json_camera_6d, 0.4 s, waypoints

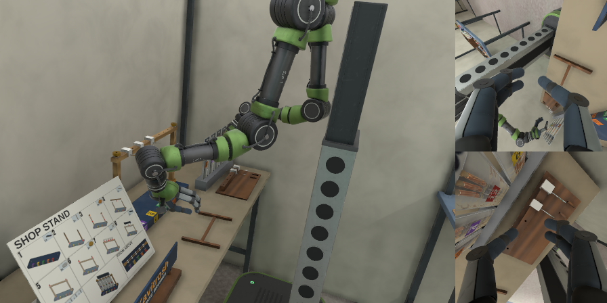R 28 4 1770, -4 85 52, 93 -16 33, 43, tips 0 -30 145, 12 29 147, -12 30 147. L -115 184 1110, 68 55 48, -73 43 54, 22, tips 0 20 145, 12 -19 147, -12 -19 146. Base. Camera 794, 10 -93 -36
{"right": {"position": [0.028, 0.004, 1.770], "rotation": [-0.364, -0.499, 0.787, 0.931, -0.163, 0.327], "gripper": 0.043, "thumb": [0.000, -0.030, 0.145], "index": [0.012, 0.029, 0.147], "middle": [-0.012, 0.030, 0.147]}, "left": {"position": [-0.115, 0.184, 1.110], "rotation": [-0.085, 0.717, -0.692, -0.727, 0.430, 0.535], "gripper": 0.022, "thumb": [0.000, 0.020, 0.145], "index": [0.012, -0.019, 0.147], "middle": [-0.012, -0.019, 0.146]}, "base": [0.000, 0.000, 0.000]}

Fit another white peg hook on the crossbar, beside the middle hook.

{"right": {"position": [0.038, 0.036, 1.816], "rotation": [0.104, -0.394, 0.913, 0.994, 0.081, -0.078], "gripper": 0.043, "thumb": [0.000, -0.030, 0.145], "index": [0.012, 0.029, 0.147], "middle": [-0.012, 0.030, 0.147]}, "left": {"position": [-0.115, 0.184, 1.110], "rotation": [-0.085, 0.718, -0.691, -0.727, 0.430, 0.536], "gripper": 0.022, "thumb": [0.000, 0.020, 0.145], "index": [0.012, -0.019, 0.147], "middle": [-0.012, -0.019, 0.146]}, "base": [0.000, 0.000, 0.000]}
